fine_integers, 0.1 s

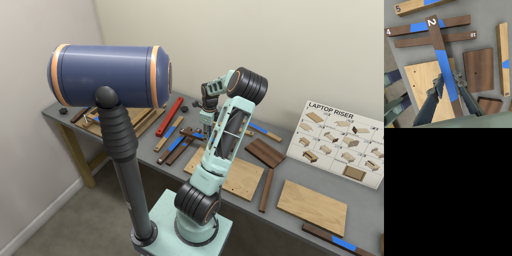R 482 176 110, 0 -1 -100, 100 8 0, 25. Base. Camera -327 -164 991, 65 34 -68, 48 -88 2
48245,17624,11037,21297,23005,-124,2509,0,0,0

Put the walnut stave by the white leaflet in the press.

47137,22761,11137,21483,22803,8,1534,0,-2,0
